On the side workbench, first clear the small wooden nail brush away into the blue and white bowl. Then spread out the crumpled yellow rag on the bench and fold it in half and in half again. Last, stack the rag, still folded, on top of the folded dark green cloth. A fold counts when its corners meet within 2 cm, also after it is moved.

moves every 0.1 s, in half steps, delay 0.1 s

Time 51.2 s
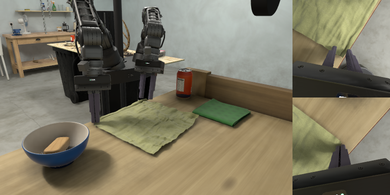C521 R458586413503597476401499484002e431485503 L499583459488595471409502542029e506504563

L500516504
L500514504
L500510502
hold
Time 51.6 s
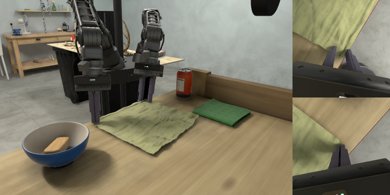C521 R458586413503597476401499484002e431485503 L499586459488595471410502543029e505506562

hold
L500506504
L500508504
hold
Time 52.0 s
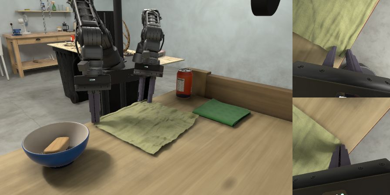C521 R458585413503597476401499484002e431485503 L499586458489595471410502543029e505507562

hold
hold
L500508506500500500490
L500508506500500500490
